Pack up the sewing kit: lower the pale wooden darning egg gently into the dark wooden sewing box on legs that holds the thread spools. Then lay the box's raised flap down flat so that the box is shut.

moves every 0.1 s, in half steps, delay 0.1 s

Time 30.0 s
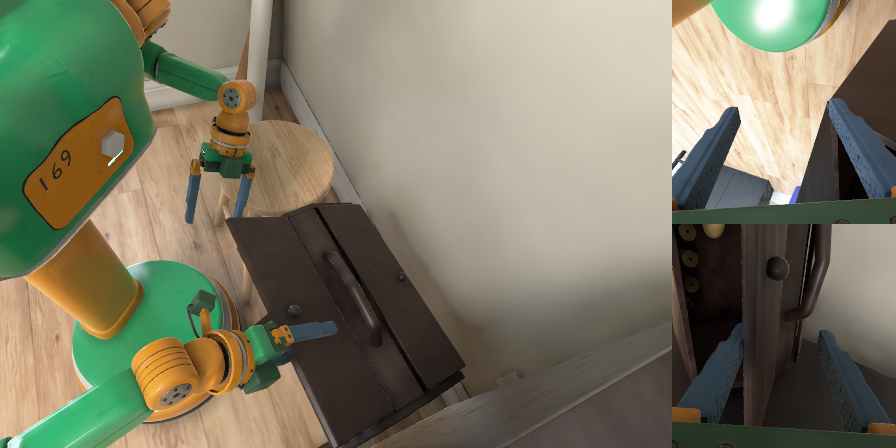C558 R515656292572559536552420528061e428617244 L464675353478584451586540532080e430617398

R486564495514496479500
R494562500514498479506
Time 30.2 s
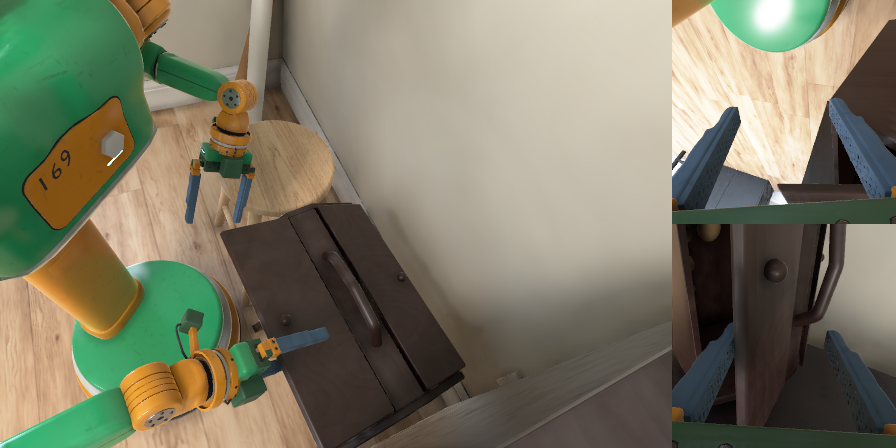C558 R514661291575553540547415526074e426618244 L464675353478584451586540532080e430617398

R500550502511500483500
R502538500507500487500
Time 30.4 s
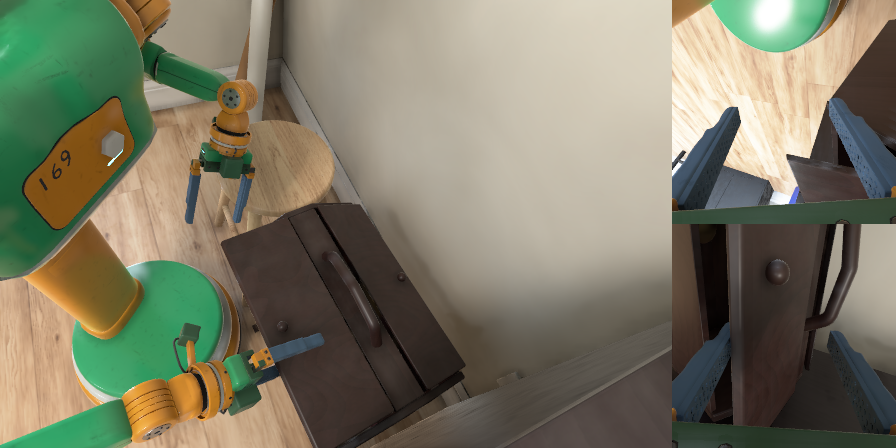C558 R513668291578546542540411522080e424619246 L464675353478585451586540532080e430617398

R502520500
hold
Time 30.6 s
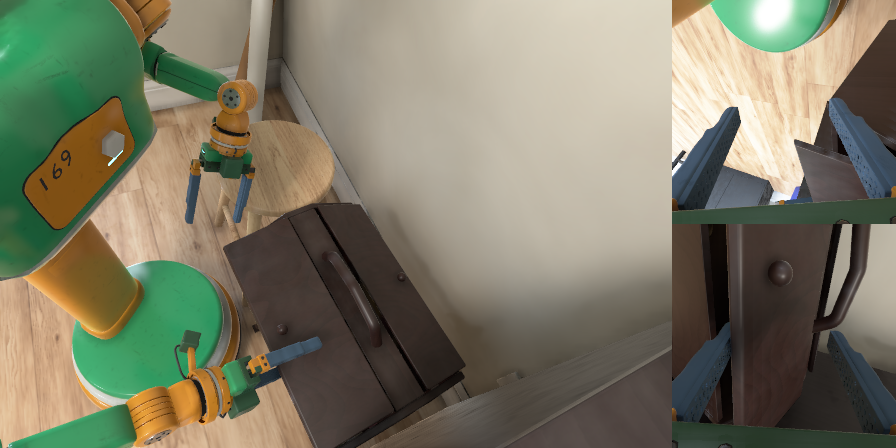C558 R514671291580541543536409520080e425620247 L464675353478585451586540532080e430617398

hold
hold
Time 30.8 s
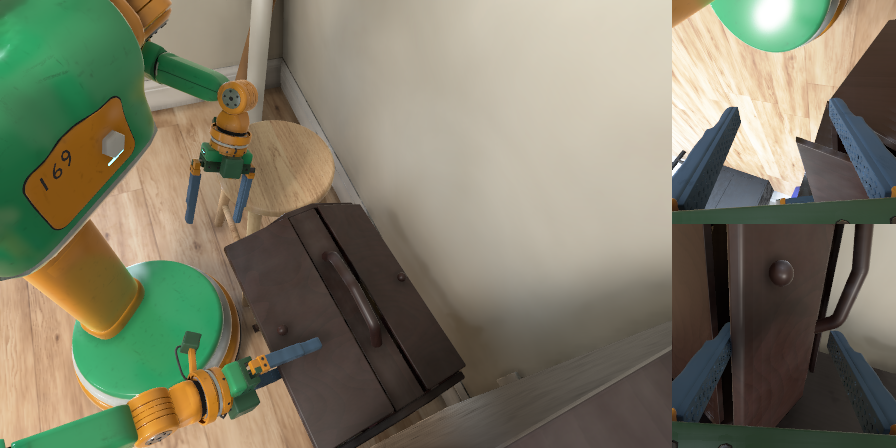C558 R514672291580541543536409520080e426620248 L464675353478584451586540532080e430617398

R498502498502500498500
R496506498
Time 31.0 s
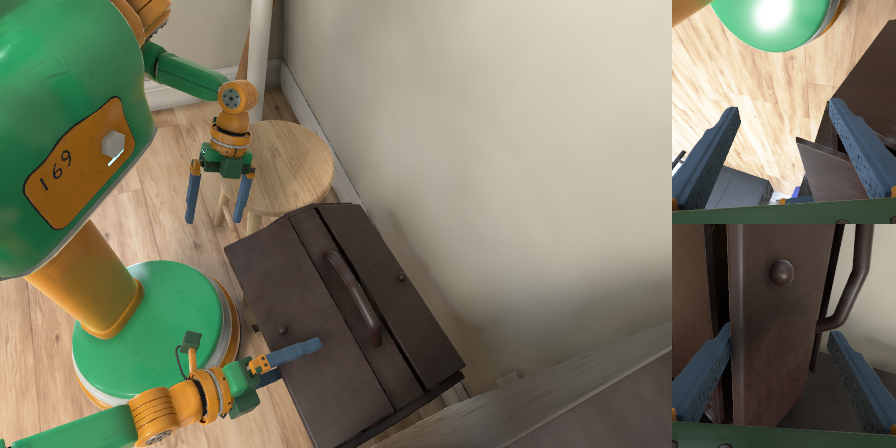C558 R514672291580541543536409520080e426620248 L464675353478584451586540532080e430617398

R496510496502500496500
R496510498
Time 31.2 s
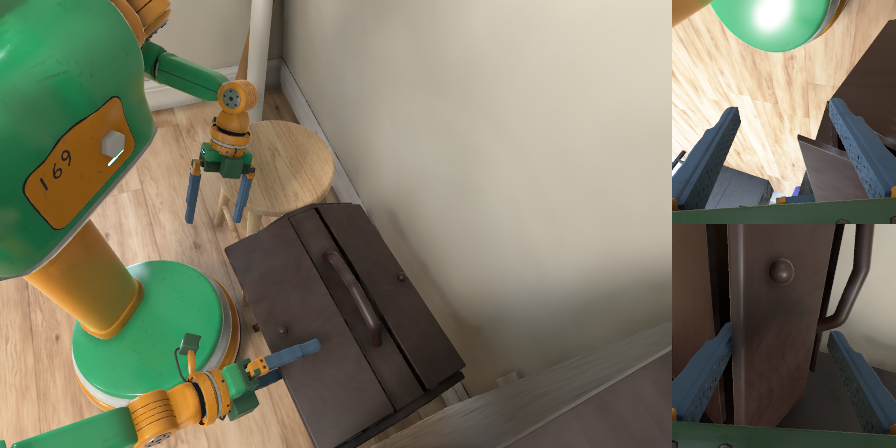C558 R513672291580540544535408519080e426620247 L464675353478584451586540532080e430617398

R494510498500498498500e510496499
R494510498500498498500e510496499
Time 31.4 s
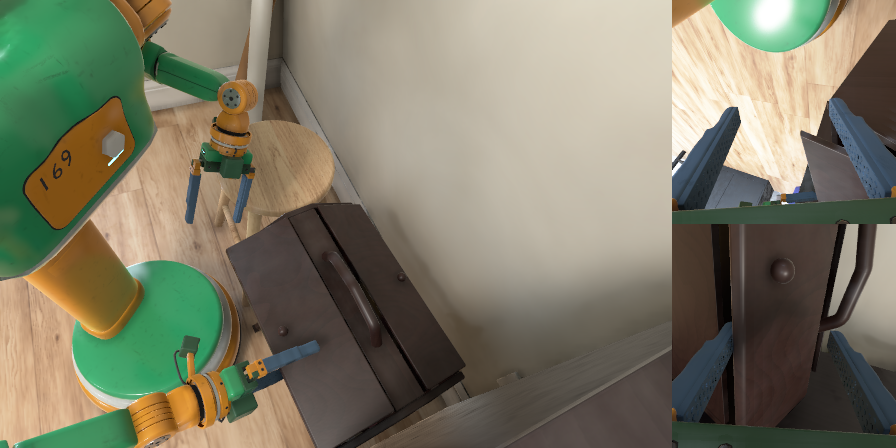C558 R513674291581539544534408518080e427620248 L464675353478584451586540532080e430617398

R496510498502500496500e510498501
R496510500e506502502
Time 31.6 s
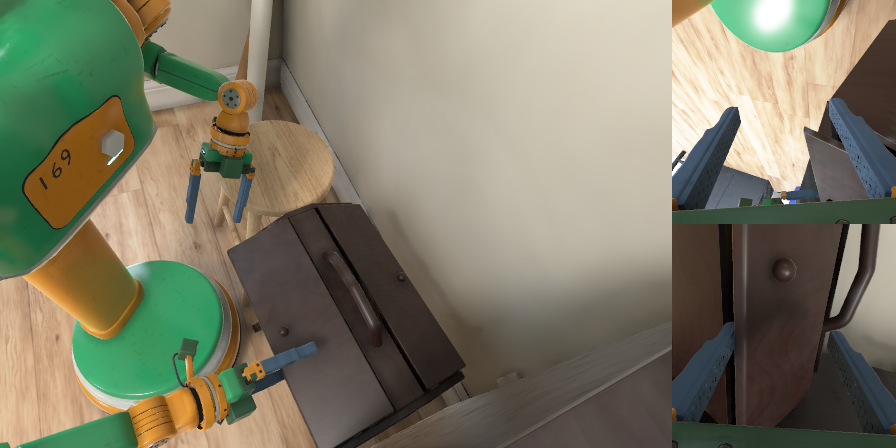C558 R513675290581538545533407518080e428620248 L464675353478584451586540532080e430617398

R498510498500500500500
R498512498
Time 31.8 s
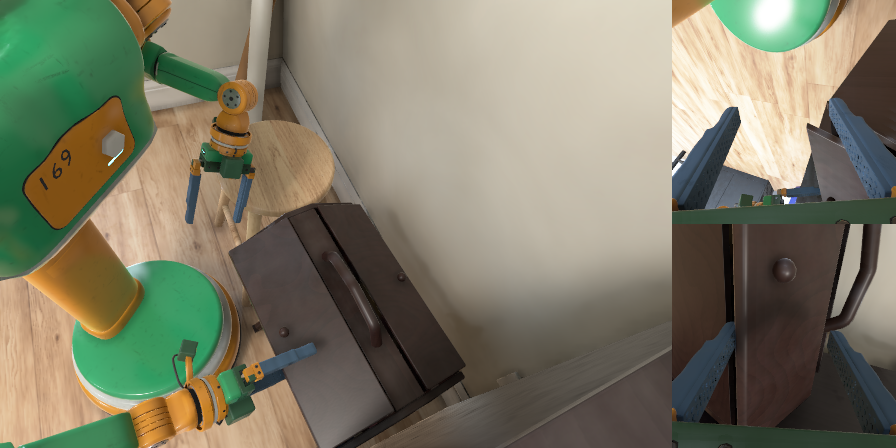C558 R512676290582537545532407517080e428620248 L464675353478584451586540532080e430617398

R498510500
R498508500
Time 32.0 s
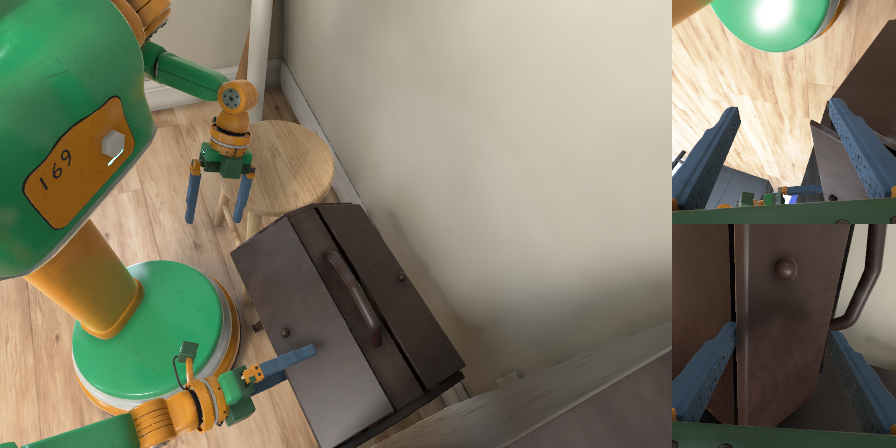C558 R512677290581537545532407517080e429620248 L464675353478584451586540532080e430617398

hold
R500502500
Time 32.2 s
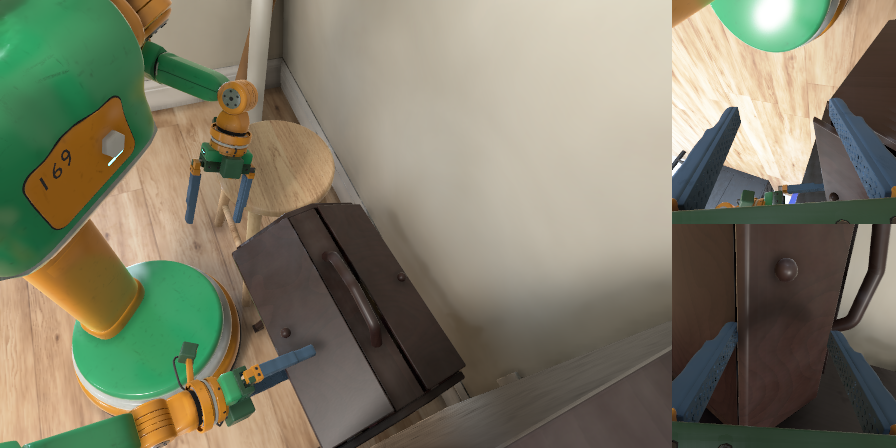C558 R512678290581537545533407517080e430620249 L464675353478584451586540532080e430617398

R500504500
hold
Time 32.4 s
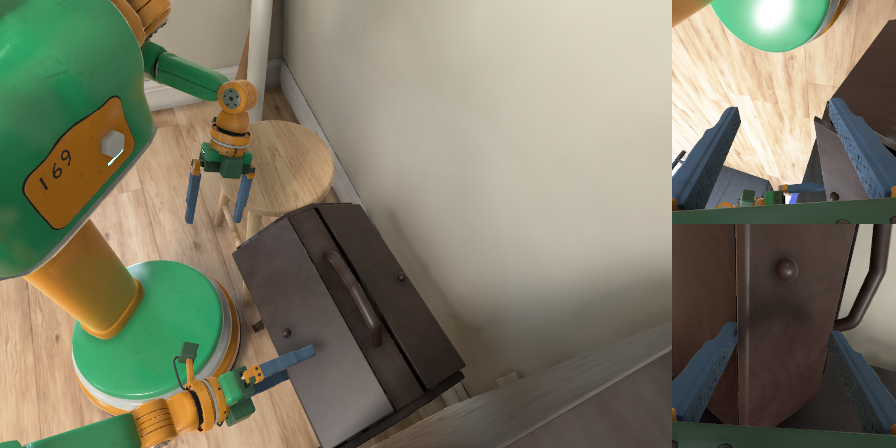C558 R512678290581537545533407518080e430621249 L464675353478584451586540532080e430617398

R498502500
R498502500
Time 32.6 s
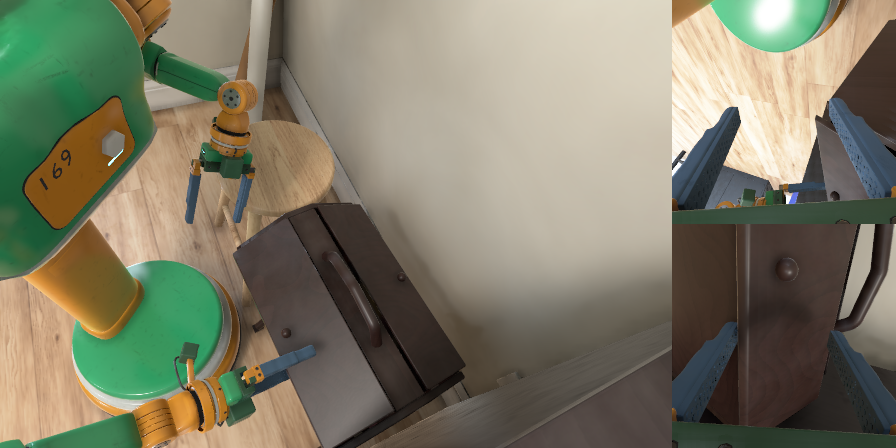C558 R512678290581537545533407517080e430621249 L464675353478584451586540532080e430617398

hold
R500502500
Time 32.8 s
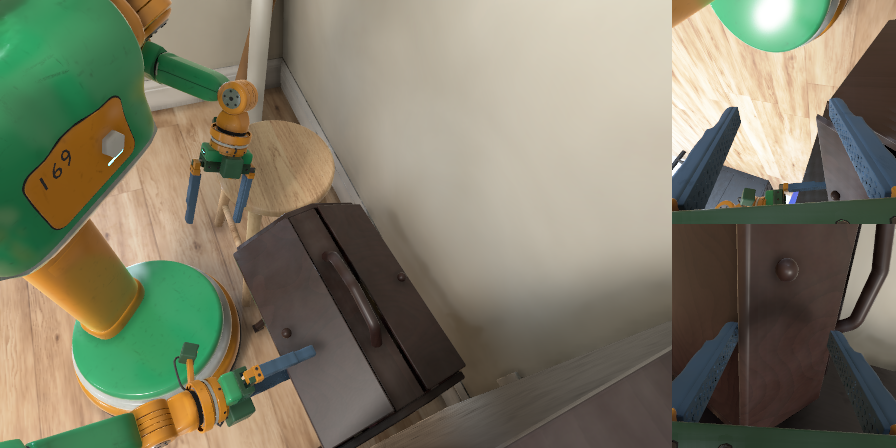C558 R512679290581537545533407518080e430621249 L464675353478584451586540532080e430617398

hold
R498502500
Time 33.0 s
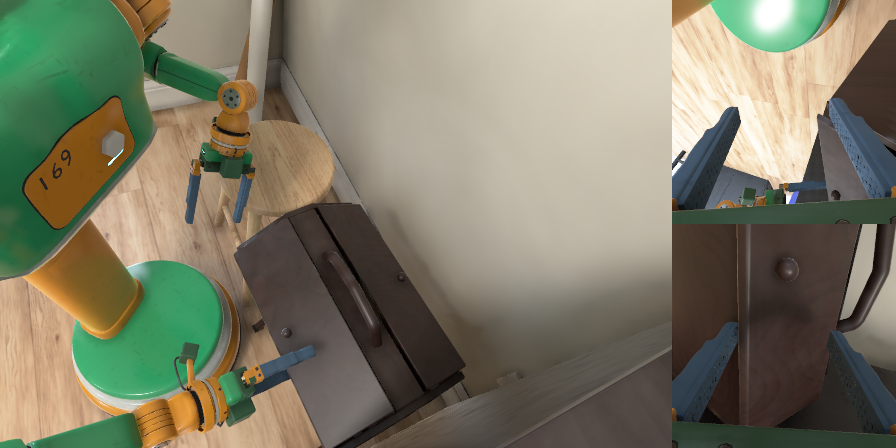C558 R512679290581537545533407518080e430621249 L464675353478584451586540532080e430617398

R498502500
hold
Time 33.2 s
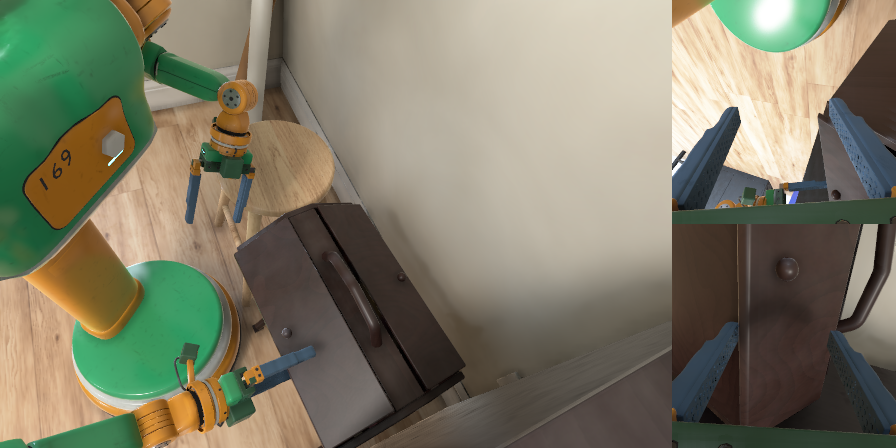C558 R512679290581537545533407518080e430621250 L464675353478584451586540532080e430617398

R500502500
hold
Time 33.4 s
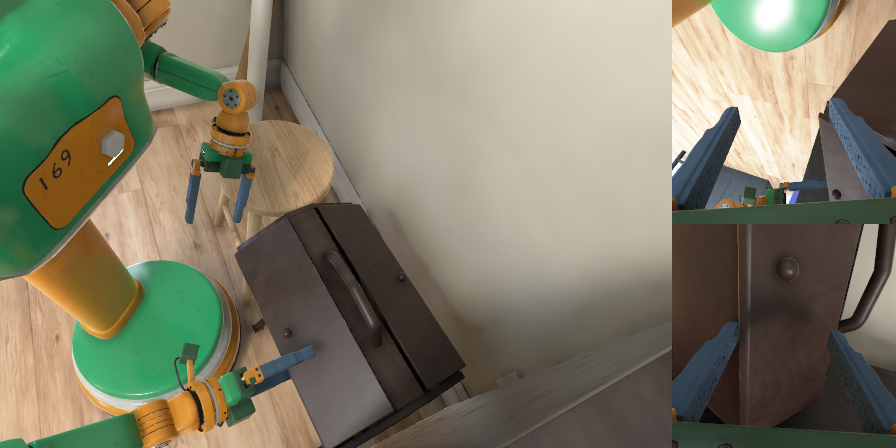C558 R512679290581537545533407518080e431621250 L464675353478584451586540532080e430617398

R500502500
R498502500
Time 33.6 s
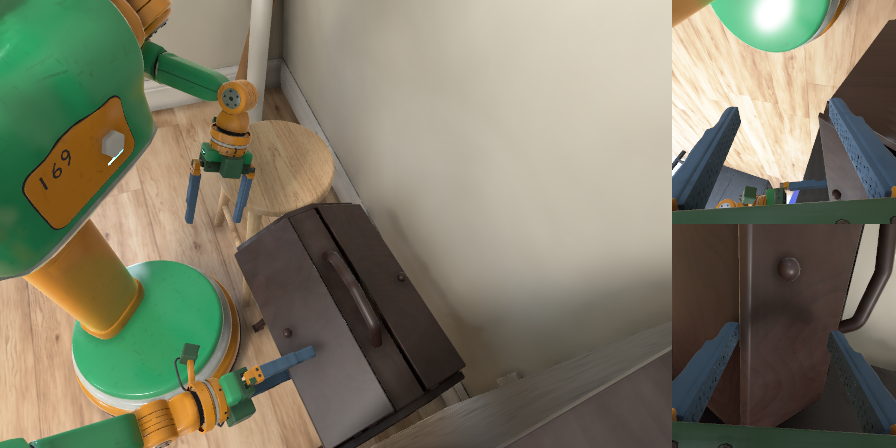C558 R512680290581537545533407518080e431621250 L464675353478584451586540532080e430617398

R498502500
R498502500
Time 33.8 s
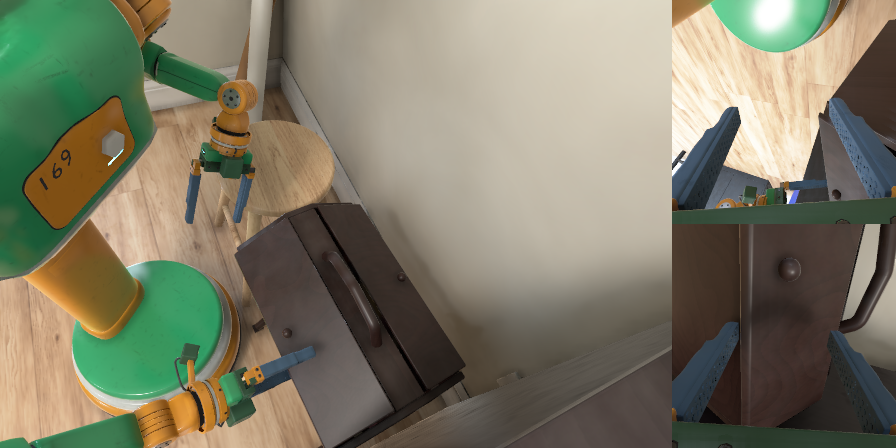C558 R512680290581537545533407518080e431621250 L464675353478584451586540532080e430617398

hold
hold
R483496491498500504500
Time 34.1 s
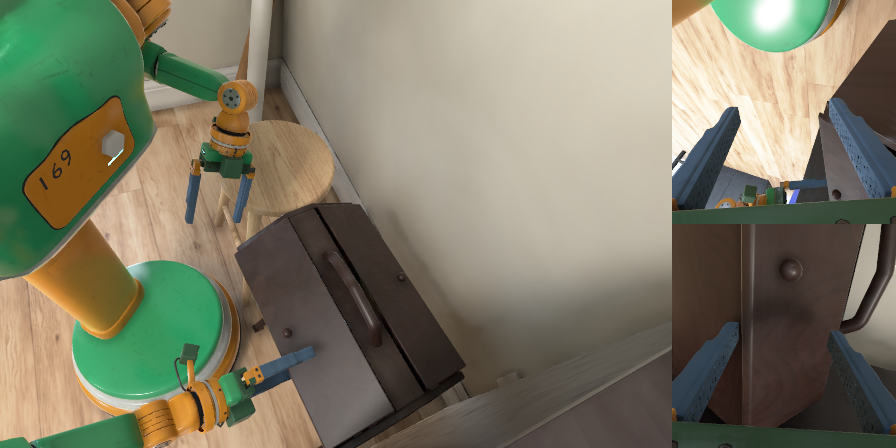C558 R512680290581537545533407518080e431621250 L464675353478584451586540532080e430617398

R467488481495500508500
R463472481493500513500
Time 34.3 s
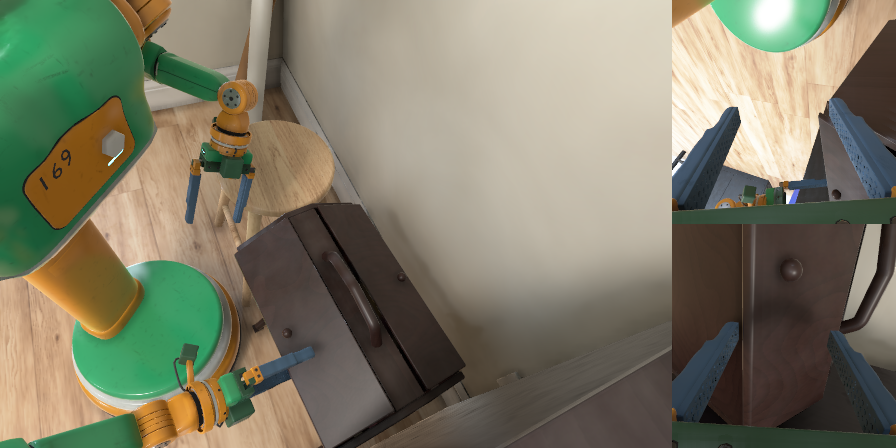C558 R510679289581539544534408519080e427620247 L464675353478584451586540532080e430617398

R467458485490500519500
R473450490488500519500
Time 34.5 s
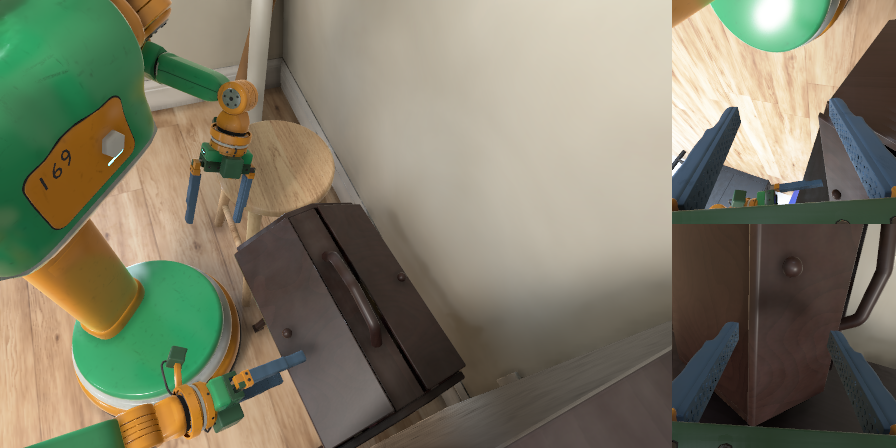C558 R507677287579543543538410520080e424619245 L464675353478584451586540532080e430617398

R479452490489500517500
R487460493491500515500
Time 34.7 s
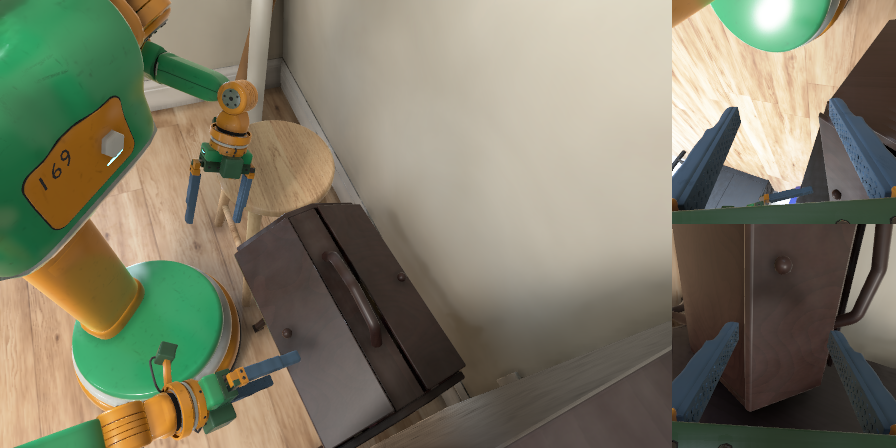C558 R504671286575553541546415525080e416617243 L464675353478584451586540532080e430617398

R490470495495500510500
R496484498498500504500
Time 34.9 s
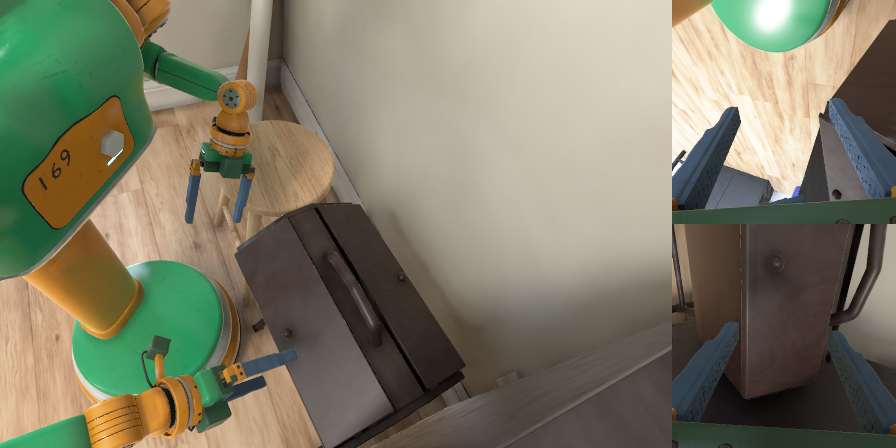C558 R502667285572558539551419528080e415616242 L464675353478584451586540532080e430617398

hold
R500500500
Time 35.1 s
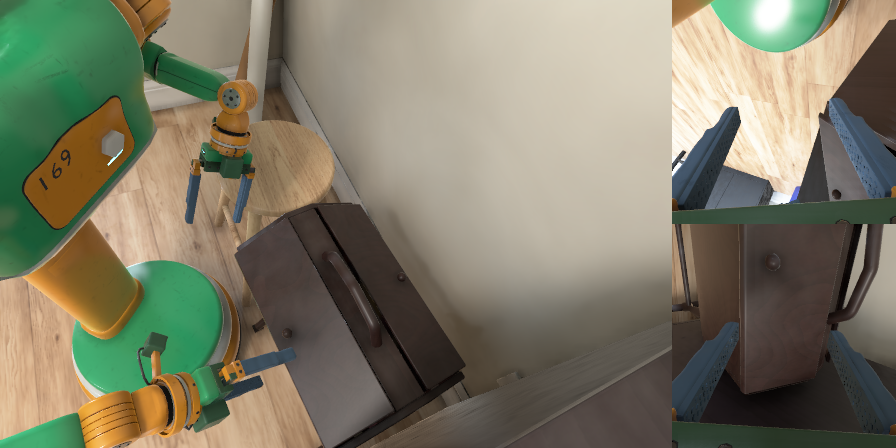C558 R502666285571559538552419528080e415615242 L464675353478584451586540532080e430617398

hold
hold
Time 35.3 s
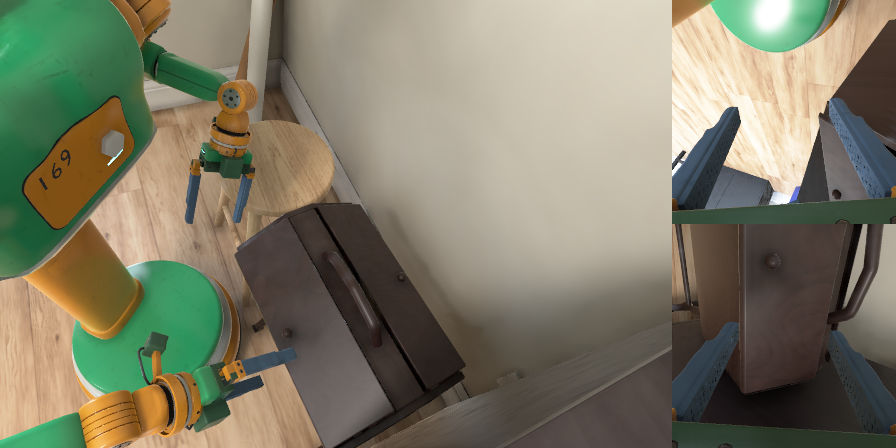C558 R502666285571559539552419528080e415615242 L464675353478584451586540532080e430617398

hold
hold
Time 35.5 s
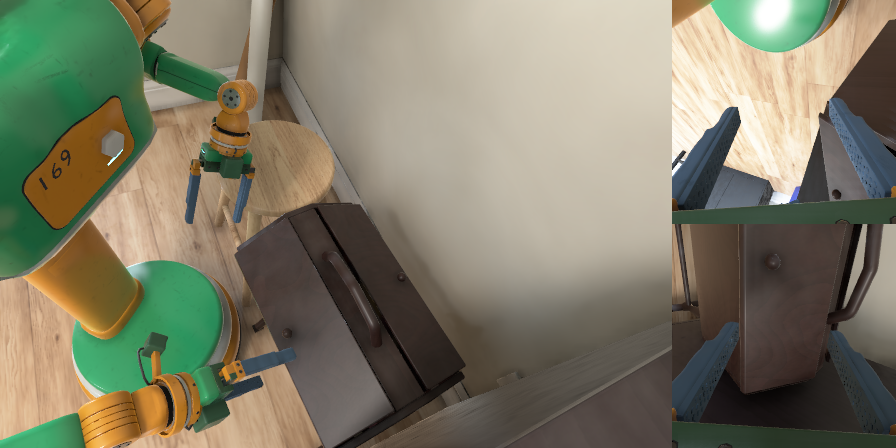C558 R502666285571559539552419528080e415615242 L464675353478584451586540532080e430617398

hold
hold
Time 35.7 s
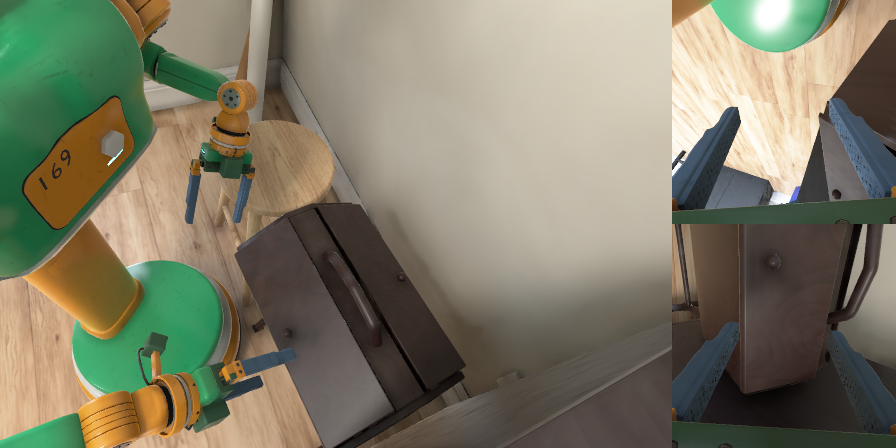C558 R502666285571559539552419528080e415615242 L464675353478584451586540532080e430617398

hold
hold
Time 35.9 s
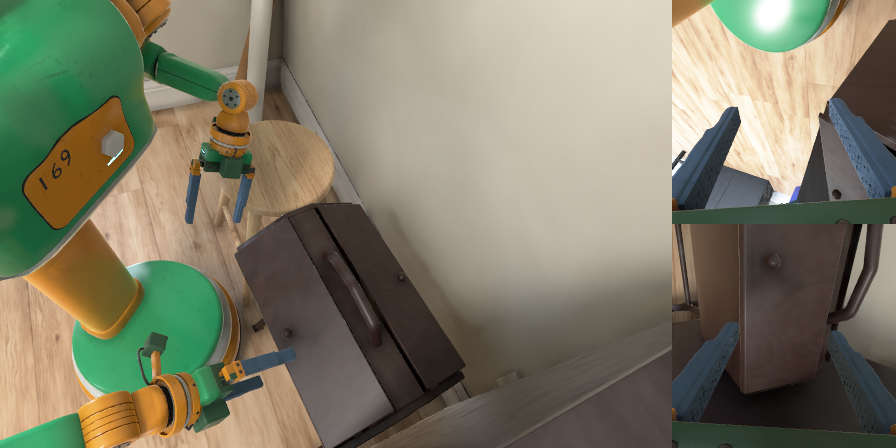C558 R502666285571559539552419528080e415615242 L464675353478584451586540532080e430617398

done
